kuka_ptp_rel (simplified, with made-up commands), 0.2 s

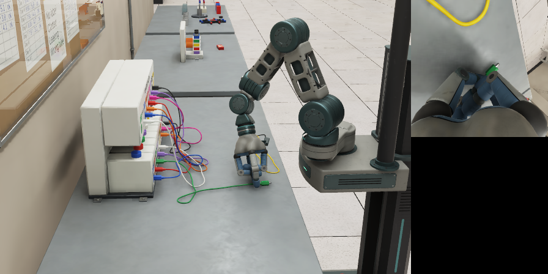R joints -58 94 19 137 -26 45 -112, 345 134 5, -14 48 -87, 3 88 48, 0, tips 0 5 148, -23 0 93, 0 21 156, 16 0 122. Torso joints 575. Base. Camera 565 1698 789, -3 -93 -37, -100 4 -1

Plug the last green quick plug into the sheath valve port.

PTP_REL {A1 -0.18, A2 0.17, A3 -1.23, A4 0.41, A5 -0.23, A6 0.44, A7 0.78}
